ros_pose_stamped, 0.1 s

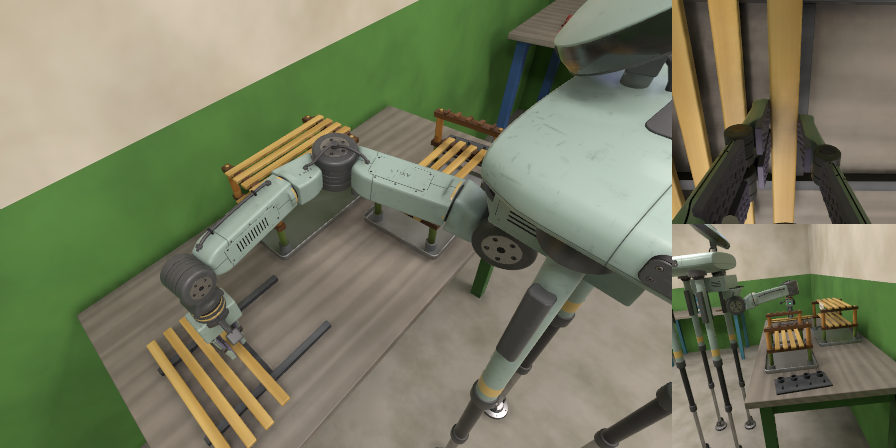R 502 500 821, 0 0 -100, 14 -99 0, 21. Base. Camera 40 485 1552, 58 -37 -73, -61 -78 -10
pose: {position: {x: 0.5016, y: 0.5000, z: 0.8214}, orientation: {x: 0.998, y: 0.070, z: -0.001, w: 0.002}}
gripper: {position: 0.0210}
base: {forward: 0.0000, left: 0.0000, turn_left: 0.000}

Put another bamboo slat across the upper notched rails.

pose: {position: {x: 0.5075, y: 0.4648, z: 0.8533}, orientation: {x: 0.994, y: 0.113, z: -0.002, w: 0.004}}
gripper: {position: 0.0000}
